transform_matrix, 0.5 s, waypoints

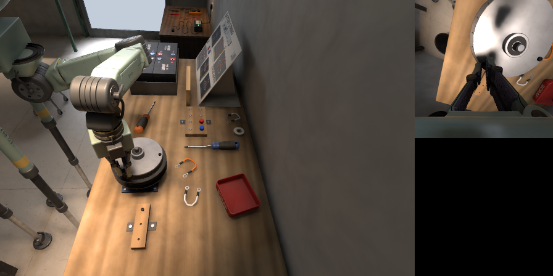R 524 -379 118, 0 0 -100, 96 29 0, 8. Camera 649 -766 636, 18 66 -73, 98 -19 7
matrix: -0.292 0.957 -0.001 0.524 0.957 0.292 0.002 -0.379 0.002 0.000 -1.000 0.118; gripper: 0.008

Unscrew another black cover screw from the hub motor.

matrix: -0.996 0.087 -0.003 0.528 0.087 0.996 -0.003 -0.373 0.002 -0.003 -1.000 0.118; gripper: 0.000
